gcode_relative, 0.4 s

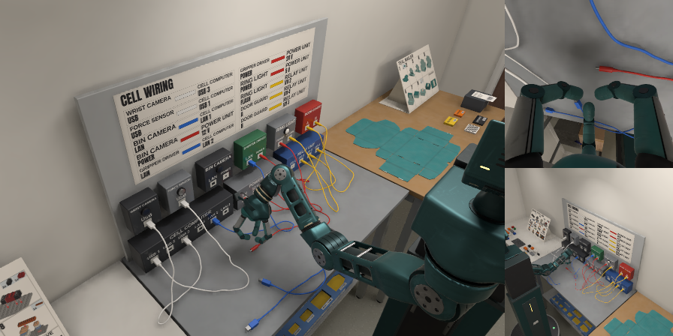R 88 -528 79, 23 11 -97, -85 50 -15, 20, tips 0 -19 136, 16 9 136, -16 9 137. Base. Camera 645 23 976, -56 -56 -61, -71 70 1

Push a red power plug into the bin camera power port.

G91 G1 X-49.7 Y-4.2 Z-3.2 A-15.5 B-12.8 C13.7 S20.5
